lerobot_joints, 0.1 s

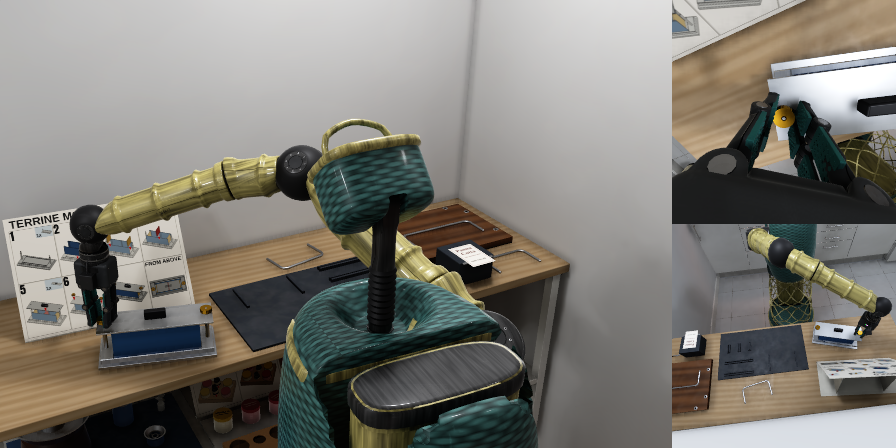R joints 118 -16 60 66 133 71 103, 718 365 111, 0 1 -100, -58 -81 0, 25. Torso joints 592. Base. Camera -885 509 1073, 82 -38 -43, -41 -91 1
{"j1.pos": 118.2, "j2.pos": -15.6, "j3.pos": 59.7, "j4.pos": 66.5, "j5.pos": 132.8, "j6.pos": 70.6, "j7.pos": 102.6, "grip.pos": 22, "t1.pos": 591.8, "forward.pos": 0.0, "left.pos": 0.0, "turn_left.pos": 0.0}

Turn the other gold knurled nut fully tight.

{"j1.pos": 117.9, "j2.pos": -15.5, "j3.pos": 60.2, "j4.pos": 66.5, "j5.pos": 132.1, "j6.pos": 70.7, "j7.pos": 95.7, "grip.pos": 1, "t1.pos": 592.4, "forward.pos": -0.1, "left.pos": 0.0, "turn_left.pos": 0.0}
